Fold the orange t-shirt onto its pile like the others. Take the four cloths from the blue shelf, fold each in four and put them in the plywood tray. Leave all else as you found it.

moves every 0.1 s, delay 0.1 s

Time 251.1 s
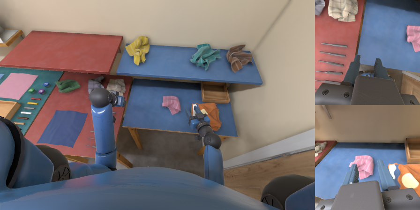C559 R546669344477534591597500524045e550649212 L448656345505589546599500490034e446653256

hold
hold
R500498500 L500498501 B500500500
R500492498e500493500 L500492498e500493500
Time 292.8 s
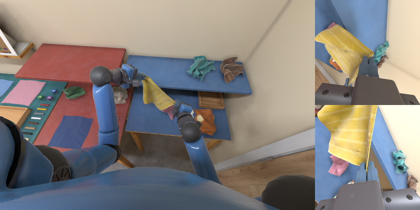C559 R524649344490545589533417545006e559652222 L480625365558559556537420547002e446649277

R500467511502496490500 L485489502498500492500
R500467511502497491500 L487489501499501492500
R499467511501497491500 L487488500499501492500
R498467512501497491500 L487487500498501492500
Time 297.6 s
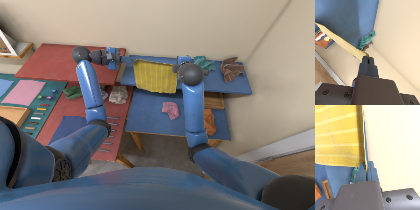C559 R525618381494555583497416555006e542643278 L470618387584542536515420559002e435637300

R503512526498500500500 L503512526499500500500
R503513526498500500500 L502513526499500499500
R503514526497500500500 L502513526499500499500
R503513524497500500500 L502513524499500500500
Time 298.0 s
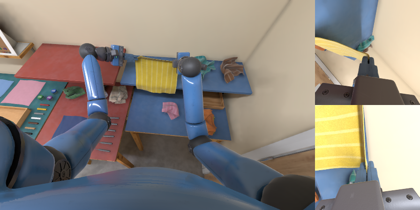C559 R526624392494558581497419558006e542639284 L471624398585541534514421560002e435632306

R503513523497500500500 L502513523
R502514522497500499500 L502514522
R502514522497500499500 L502514522
R503515521497500500500 L501514521
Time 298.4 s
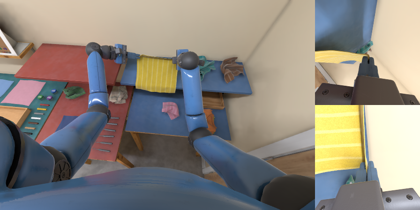C559 R527629401495562578496421562006e543636288 L472629407585541533515421560002e435628311

R502514519498500500500 L501514519
R501509511 L501509511
R501503503 L500502503
hold
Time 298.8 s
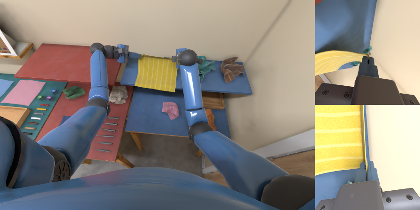C560 R528634408495564577496423564006e543633292 L473634414584542534515421560002e435623315

hold
hold
hold
hold
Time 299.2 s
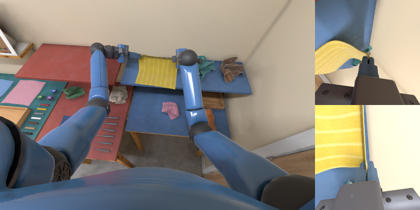C559 R528634408495564577496423564006e543633293 L473634414584542534515421560002e435623316

hold
R499498491500501500500 L499499493504504505500
R497497481500503500500 L498497485507508510500
R496497478501504500500 L497497482508509512500
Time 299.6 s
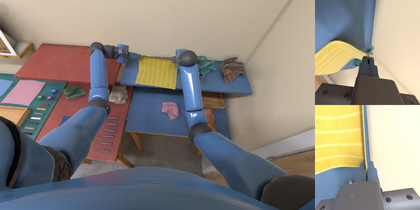C560 R527634405496564577497423564006e543634291 L472634412584545532521420556002e435623315

R497497478502505500500 L497498482509510513500
R497499479501505500500 L498499483509510513500
R497500480501504500500 L498499484508510512500
R496502481501504500500 L498502484508510512500
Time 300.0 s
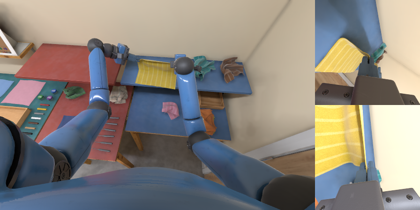C559 R525633395502562579502421562006e541640284 L471633404577558526546420538002e437626314

R497505480501505499500 L497505483508510513500
R496507479501506499500 L497507482509511513500
R496509479502506500500 L497509482509511513500
R496511480502505500500 L497511482509510513500
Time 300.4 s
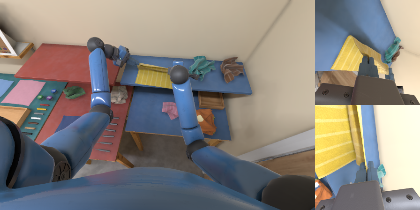C559 R524636386509560579507420560006e540644275 L470636396569569523566428519002e438629310

R497512482501505500500 L498511484509510513500
R498513485501504500500 L498512487507509512500
R498513487501504500500 L498513488506508511500
R499514488501504500500 L499514489507508510500
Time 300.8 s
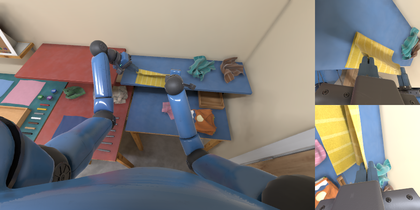C559 R523642379514558580511419557006e540647268 L469642390558578523580440500002e441633305

R498515488501504499500 L499514490507508510500
R498516489502504499500 L499514491506508510500
R499515491502503500500 L499514491506507509500
R500510495 L499509495504505505500
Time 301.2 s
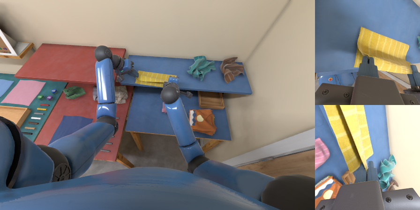C559 R522649374519556580513417555006e542649261 L468648385549583525587453485002e443637300

L500503499501502502500
hold
hold
hold
